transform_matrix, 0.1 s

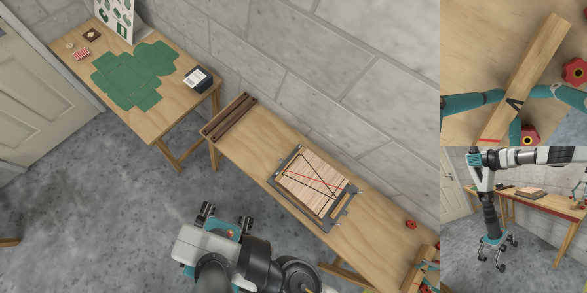R 220 -781 860, 0 -1 -100, -39 -92 1, 34, tips 0 -18 200, 23 14 200, -22 15 200. Base. Head 20 69. Camera 106 6 1783, 34 13 -93, 34 -94 -1
matrix: 0.919 -0.394 -0.001 0.220 -0.394 -0.919 -0.005 -0.781 0.001 0.005 -1.000 0.860; gripper: 0.034; thumb: 0.000 -0.018 0.200; index: 0.023 0.014 0.200; middle: -0.022 0.015 0.200
base: 0.000 0.000 0.000
head: 0.342 1.197

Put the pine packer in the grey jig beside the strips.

matrix: 0.919 -0.394 0.000 0.220 -0.394 -0.919 -0.005 -0.780 0.002 0.004 -1.000 0.874; gripper: 0.020; thumb: 0.000 0.011 0.189; index: 0.011 -0.010 0.193; middle: -0.010 -0.010 0.193
